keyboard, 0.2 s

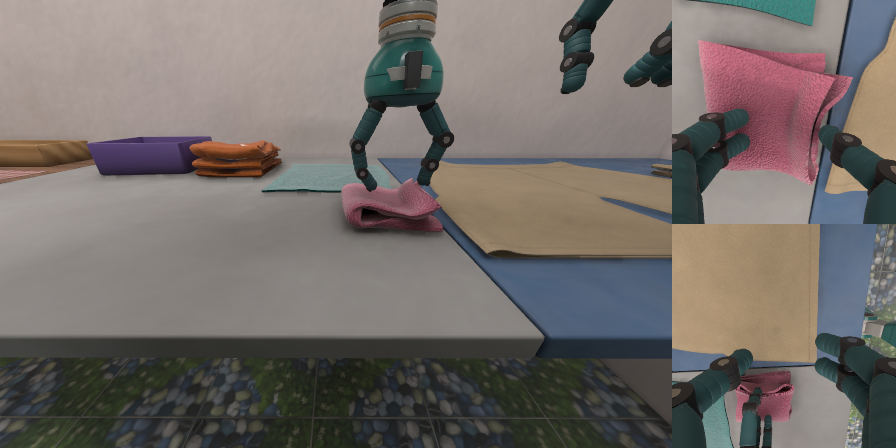R 260 -39 252, 0 100 0, 0 0 -100, 52, tips 0 -35 146, 12 34 147, -12 34 147. L 85 75 309, 5 100 0, 100 -5 1, 58, tips 0 38 145, 12 -37 147, -12 -37 147. Base. Head 0 26. Camera 132, 0 43 90, 100 0 0

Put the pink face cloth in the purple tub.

L> d2 r9 w1 l1 x9 thumb 0 -1 0 index 0 1 0 middle 0 1 0
